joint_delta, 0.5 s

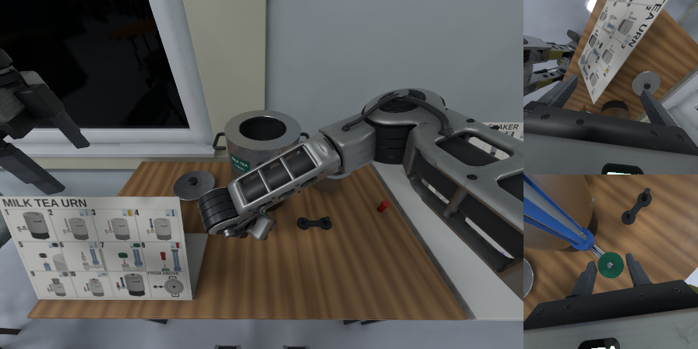R joints 90 -3 -113 105 -114 95 148, 367 1 165, 43 -32 -85, -60 -80 0, 51. L joints 142 73 -121 116 -69 101 -29, 343 332 390, 0 0 -100, 94 35 0, 110. Torso joints 467. Base. Head 0 45. Camera 121 1 582, 71 1 -71, 1 -100 0

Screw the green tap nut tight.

R604657371705247166091500 L499500500501499499500500 E499499
